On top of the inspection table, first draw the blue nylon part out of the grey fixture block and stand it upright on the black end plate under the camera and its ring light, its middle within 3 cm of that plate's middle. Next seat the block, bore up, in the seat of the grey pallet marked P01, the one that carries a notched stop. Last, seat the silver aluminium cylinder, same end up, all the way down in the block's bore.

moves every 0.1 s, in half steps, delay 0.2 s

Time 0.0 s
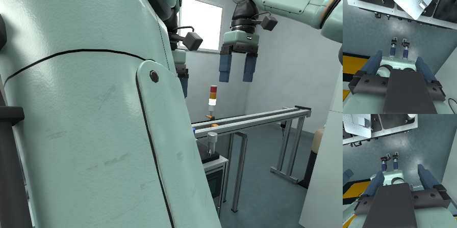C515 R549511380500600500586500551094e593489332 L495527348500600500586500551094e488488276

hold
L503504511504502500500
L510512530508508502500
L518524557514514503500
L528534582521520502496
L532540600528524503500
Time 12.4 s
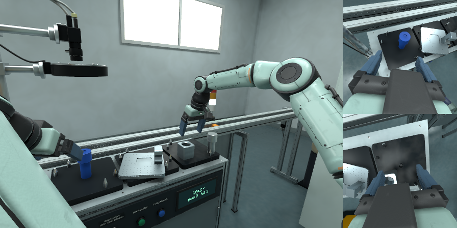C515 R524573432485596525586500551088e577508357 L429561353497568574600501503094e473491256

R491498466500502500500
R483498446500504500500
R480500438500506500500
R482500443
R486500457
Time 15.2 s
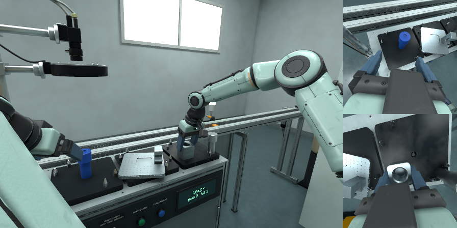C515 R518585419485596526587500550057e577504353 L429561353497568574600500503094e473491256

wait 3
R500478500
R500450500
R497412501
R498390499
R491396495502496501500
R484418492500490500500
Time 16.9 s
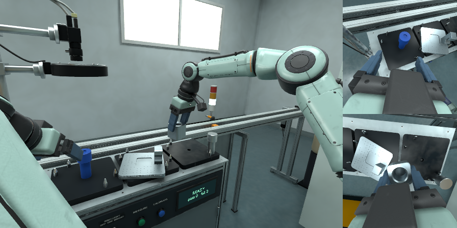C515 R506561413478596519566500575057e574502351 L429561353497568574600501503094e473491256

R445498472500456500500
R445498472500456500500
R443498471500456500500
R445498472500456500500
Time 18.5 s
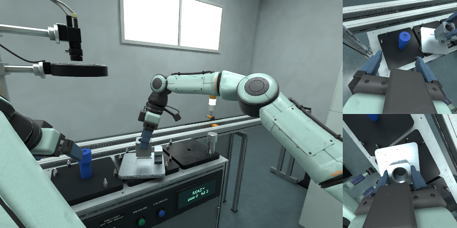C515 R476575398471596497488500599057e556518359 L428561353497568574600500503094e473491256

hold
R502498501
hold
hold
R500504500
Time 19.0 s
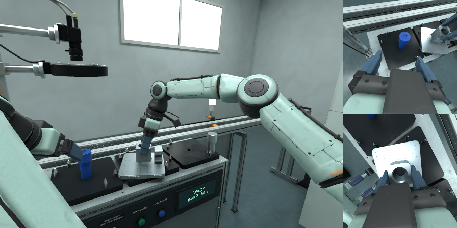C515 R476579398471596497488500599057e556519359 L428561353497568574600500503094e473491256

R502510501500502500500
R502514501
R502512501
R500512500
R500510500
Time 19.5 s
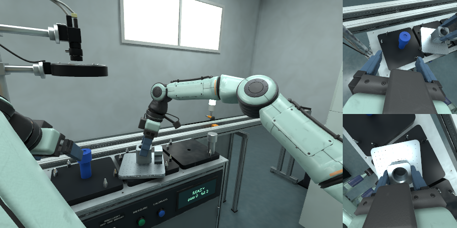C515 R476580398471596497489500599057e556519360 L428561353497568574600500503094e473491256

R500506500
hold
hold
R500502500500500500523
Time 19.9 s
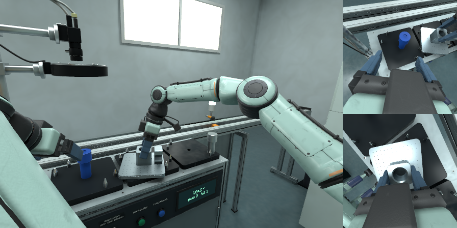C515 R476583398471596497489500599057e556519360 L428561353497568574600500503094e473491256

Re504506506
hold
hold
hold
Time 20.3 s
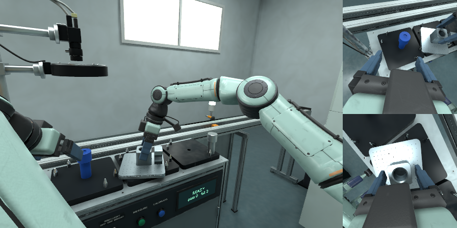C515 R476583398471596497489500599080e557520360 L429561353497568574600501503094e473491256

hold
R507480499
R515458501
R529434506500502500500
R545428512500506500500
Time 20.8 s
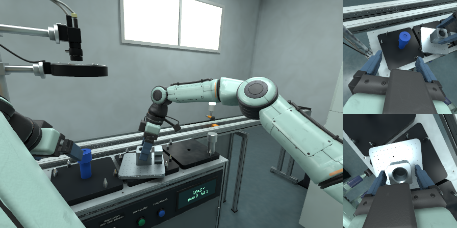C515 R477582398471596497489500599080e557520361 L428561353497568574600500503094e473491256

R572442526501518503500
R595466538500528504500
R611484546500536504500
R617490549500536504500
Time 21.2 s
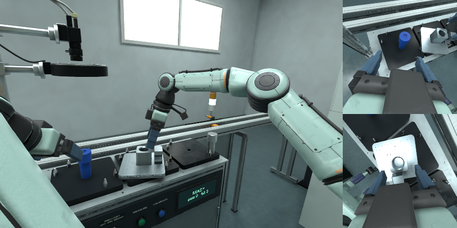C515 R484570400470595498493500600080e563514359 L428561353497568574600500503094e473491256

R617490549500538504500
R617492549502536505500
R618492549502538505500
R618492549503536504500
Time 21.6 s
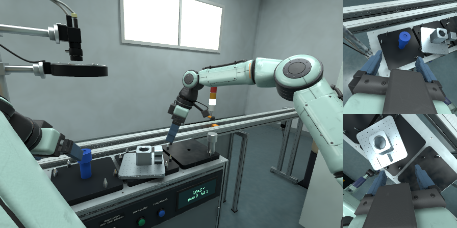C515 R504568409468594506516499599080e579506356 L428561353497568574600500503094e473492256

R618492549500538504500
R617490549500536504500
R613492547500536504500
R602492541501532503500
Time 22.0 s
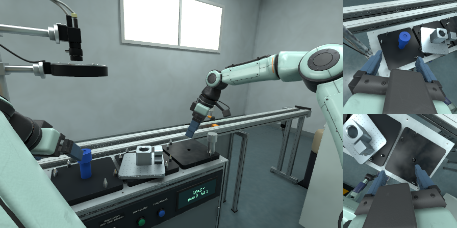C515 R526566418467593515538499592080e590500350 L429561353497568574600500503094e473492256

R582496533501524503500
R555496524501518503500
R531498514
hold
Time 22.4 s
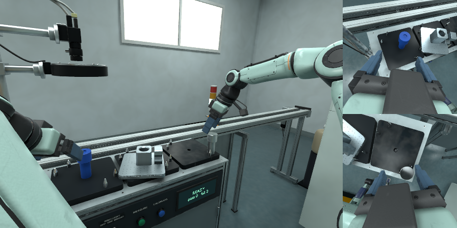C515 R544565425468592521556500583080e596498347 L429561353497568574600500503094e473491256

hold
hold
R497514501
R494530504
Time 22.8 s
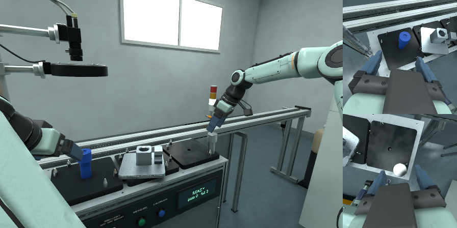C515 R548565427468592523560500580080e597498346 L429561353497568574600500503094e473491256

R491550504
R490556506
R493550505
R494538504
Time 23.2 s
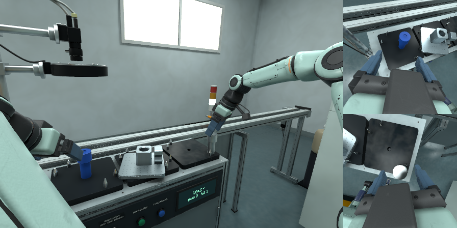C515 R547571428468592523559500580080e597499348 L429561353497568574600500503094e473491256

R496522503
hold
hold
hold
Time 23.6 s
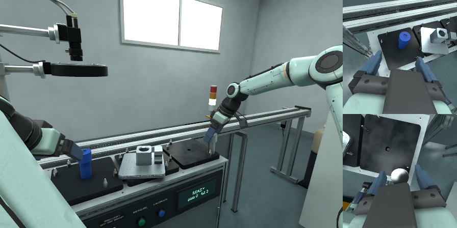C515 R546577428468592523559500580080e596501350 L429561353497568574600501503094e473491256

R500500500500500500460
R500500500500500500460
R500500500500500500460
R500500500500500500460
R500500500500500500490
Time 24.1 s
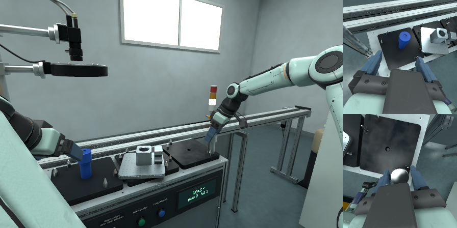C515 R546577428468592523559500580043e596501350 L429561353497568574600501503094e473491256

R500500500500500500490
R500500500500500500490
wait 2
R500478500
R500454500
R493422496
R482408491
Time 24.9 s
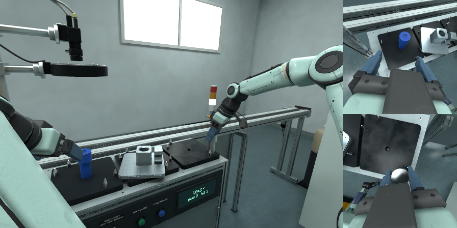C515 R546577428468592523559500580043e596501350 L429561353497568574600500503094e473492256

R457414483
R430434473
R405458462
R388476456
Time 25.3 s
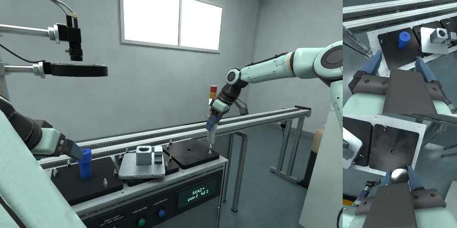C515 R543562427468592523560500580043e595498347 L429561353497568574600501503094e473491256

R379486451
R377488450
R377488450
R377488450
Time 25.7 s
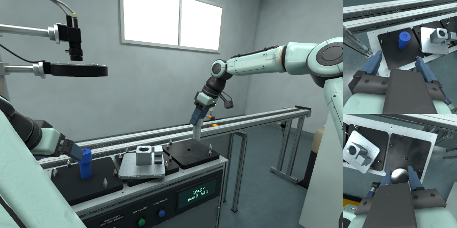C515 R525557420469592523560500580043e589498347 L429561353497568574600501503094e473491256

R377488450
R377488450
R377488450
R382490451
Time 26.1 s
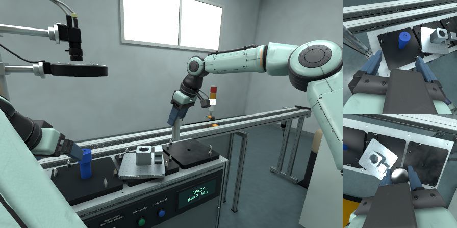C515 R502555411469592523560500580043e578500349 L429561353497568574600501503094e473491256

R400498458
R423508470
R455522483
R478528491
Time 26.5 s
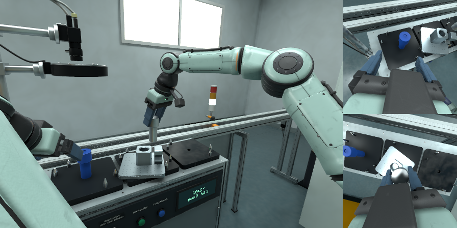C515 R481553402469592523560500580043e563504350 L428561353497568574600501503094e473491256

R493522496
hold
hold
hold
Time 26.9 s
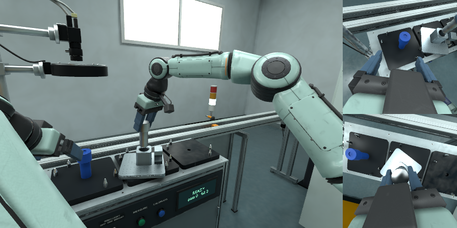C515 R475558400468592523560500580043e559506350 L428561353497568574600501503094e473491256

R502506501
R502514501e504506509
R502522501
R501524498
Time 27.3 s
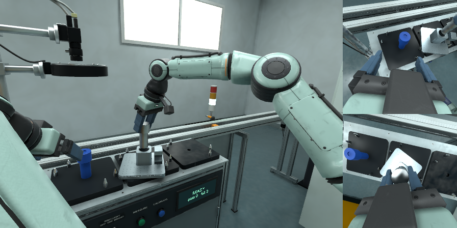C515 R475559400468592523559500580043e559506350 L428561353497568574600500503094e473491256

R501532498
R500538500
R500544500
R500542500
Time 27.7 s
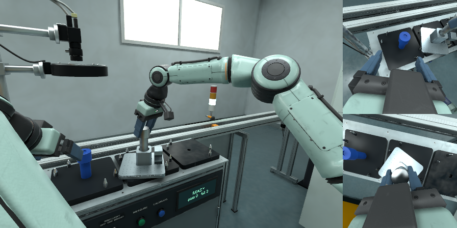C515 R475564400468592523559500580043e560507351 L428561353497568574600500503094e473492256

R500532500
R503522499
hold
hold
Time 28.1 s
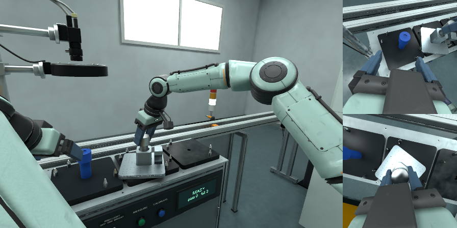C515 R475571400468592523559500580043e560509352 L428561353497568574600500503094e473492256

R500504500
hold
hold
R500498500
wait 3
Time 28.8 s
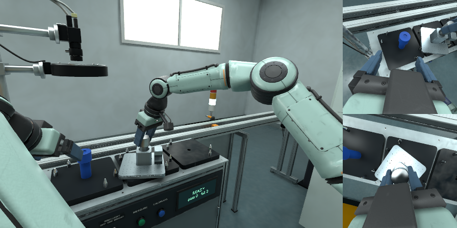C515 R475572400468592523559500580043e560509352 L429561353497568574600500503094e473492256

R500500500500500500527
hold
hold
hold
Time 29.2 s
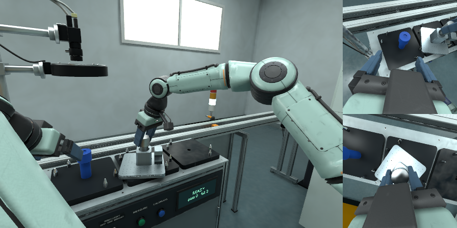C515 R475572400468592523559500580058e560509352 L429561353497568574600500503094e473492256

R500500500500500500508
R504488497
R508470493500500500516
R519444485
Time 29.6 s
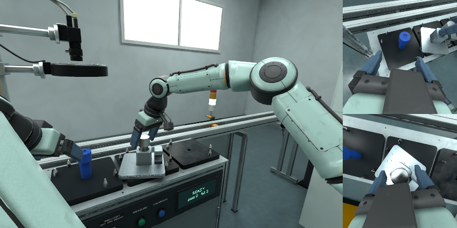C515 R475572400468592523559500580078e560509352 L429561353497568574600501503094e473492256

R530428477
R550426463
R568438450
R579454442
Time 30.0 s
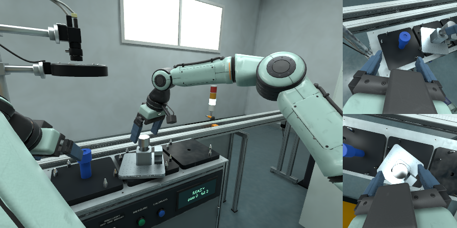C515 R478563398468592523560500580094e563505350 L428561353497568574600500503094e473492256

R579464442
R565474452
R547480466
R526490480
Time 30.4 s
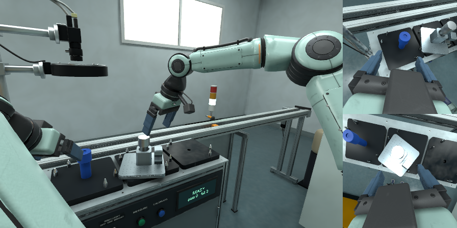C515 R491554388468592524559500580094e577495342 L429561353497568574600500503094e473492256

hold
R504500497
hold
hold
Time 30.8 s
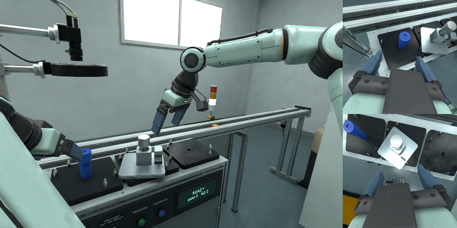C515 R497551384468592523560500580094e583492338 L429561353497568574600500503094e473492256

hold
hold
hold
hold
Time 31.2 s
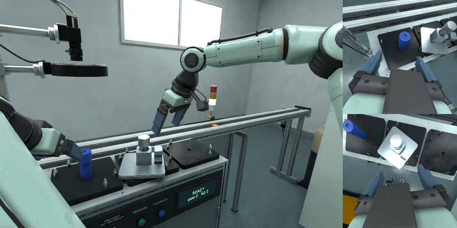C515 R497551384468592523560500580094e583492338 L429561353497568574600500503094e473492256

hold
hold
hold
hold
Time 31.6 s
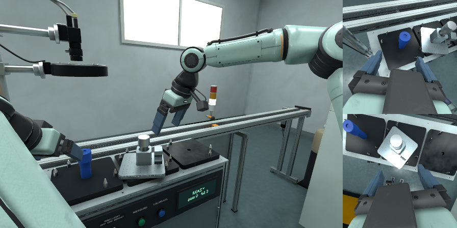C515 R497551384468592523560500580094e583492338 L429561353497568574600501503094e473492256

done
